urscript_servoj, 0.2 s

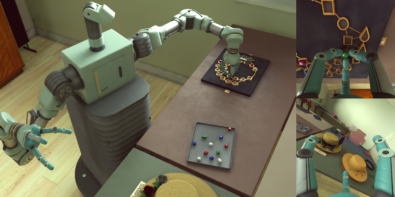R joints -6 38 74 143 -106 95 -127, 314 -383 293, 90 43 -7, 43 -90 5, 142, tips 0 -82 147, 71 41 147, -71 41 147. L joints 108 104 -110 96 -128 106 -80, 260 642 35, 0 0 -100, 77 -64 1, 20, tips 0 19 146, 15 -9 146, -16 -8 146. Torso joints 247. Base. Camera 1154 -557 1222, -60 43 -68, 62 78 -6
servoj([-0.1011, 0.6649, 1.2973, 2.4928, -1.8428, 1.6604, -2.2090]) # right
rq_move(0) # right
set_thumb([0.000, -0.082, 0.147]) # right
set_index([0.071, 0.041, 0.147]) # right
set_middle([-0.071, 0.041, 0.147]) # right
servoj([1.8808, 1.8138, -1.9134, 1.6748, -2.2345, 1.8578, -1.4035]) # left
rq_move(219) # left
set_thumb([0.000, 0.019, 0.146]) # left
set_index([0.015, -0.009, 0.146]) # left
set_middle([-0.016, -0.008, 0.146]) # left
set_torso([0.247])
set_base([0.000, 0.000, 0.0000])

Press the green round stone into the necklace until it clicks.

servoj([1.8755, 1.8153, -1.8938, 1.6755, -2.2417, 1.8772, -1.4151]) # left
rq_move(217) # left
set_thumb([0.000, 0.018, 0.146]) # left
set_index([0.016, -0.009, 0.146]) # left
set_middle([-0.016, -0.009, 0.146]) # left
